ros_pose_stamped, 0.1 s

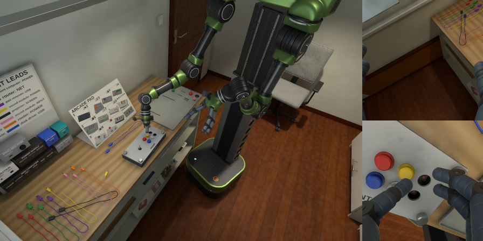R 586 -258 99, -7 -12 -99, -50 -86 14, 24, tips 0 -21 145, 12 20 146, -12 20 147. L 598 165 522, 85 5 -53, -16 -93 -34, 126, tips 0 75 145, 12 -75 147, -12 -74 146. Base. Camera 1092 574 1184, -49 -50 -72, -76 65 7
right_pose: {position: {x: 0.5861, y: -0.2577, z: 0.0994}, orientation: {x: 0.963, y: -0.260, z: -0.019, w: 0.067}}
right_gripper: {position: 0.0244}
right_thumb: {thumb_x: 0.0000, thumb_y: -0.0212, thumb_z: 0.1455}
right_index: {index_x: 0.0115, index_y: 0.0204, index_z: 0.1464}
right_middle: {middle_x: -0.0115, middle_y: 0.0203, middle_z: 0.1470}
left_pose: {position: {x: 0.5976, y: 0.1649, z: 0.5221}, orientation: {x: -0.860, y: 0.154, z: -0.474, w: 0.113}}
left_gripper: {position: 0.1261}
left_thumb: {thumb_x: 0.0000, thumb_y: 0.0751, thumb_z: 0.1453}
left_index: {index_x: 0.0115, index_y: -0.0745, index_z: 0.1466}
left_middle: {middle_x: -0.0115, middle_y: -0.0743, middle_z: 0.1461}
base: {forward: 0.0000, left: 0.0000, turn_left: 0.000}

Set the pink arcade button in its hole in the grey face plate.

right_pose: {position: {x: 0.5452, y: -0.2641, z: 0.0965}, orientation: {x: 0.971, y: -0.231, z: -0.018, w: 0.063}}
right_gripper: {position: 0.0279}
right_thumb: {thumb_x: 0.0000, thumb_y: -0.0230, thumb_z: 0.1455}
right_index: {index_x: 0.0115, index_y: 0.0222, index_z: 0.1464}
right_middle: {middle_x: -0.0115, middle_y: 0.0221, middle_z: 0.1470}
left_pose: {position: {x: 0.5971, y: 0.1653, z: 0.5220}, orientation: {x: -0.860, y: 0.153, z: -0.474, w: 0.112}}
left_thumb: {thumb_x: 0.0000, thumb_y: 0.0745, thumb_z: 0.1452}
left_index: {index_x: 0.0115, index_y: -0.0744, index_z: 0.1467}
left_middle: {middle_x: -0.0115, middle_y: -0.0743, middle_z: 0.1462}
